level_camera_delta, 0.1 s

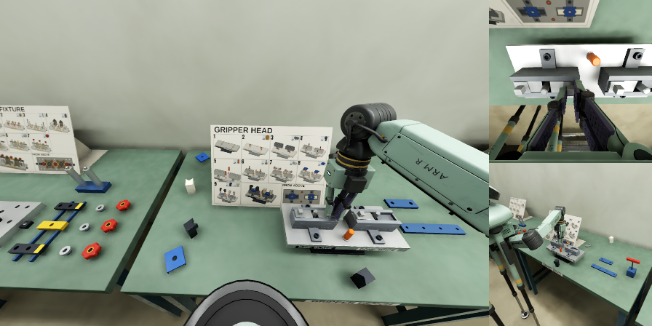R 244 392 253, 0 98 -20, 100 -1 -5, 11. Base. Head 1 41. Camera 537, 0 65 76, 100 0 0

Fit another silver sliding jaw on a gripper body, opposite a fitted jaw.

R500500501500500500511 B500500500
